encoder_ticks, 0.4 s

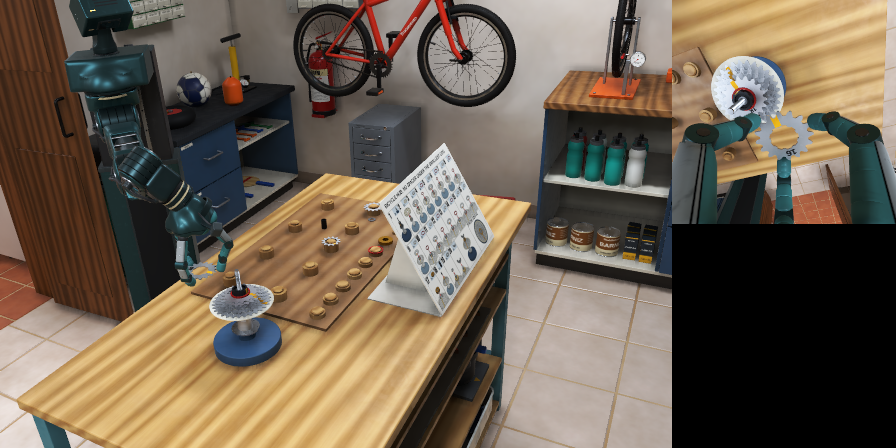R joints -13 80 39 41 -106 115, 647 206 220, 0 0 -100, 8 -100 0, 63, tips 0 -40 152, 34 20 152, -35 20 152. Torso joints 590. Base. Camera 1779 340 849, -89 12 -45, 16 98 -7
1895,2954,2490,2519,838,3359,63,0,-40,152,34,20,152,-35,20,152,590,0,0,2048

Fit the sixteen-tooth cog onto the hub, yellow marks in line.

1895,2954,2491,2521,838,3360,48,0,-36,151,30,19,151,-30,18,151,590,0,0,2127
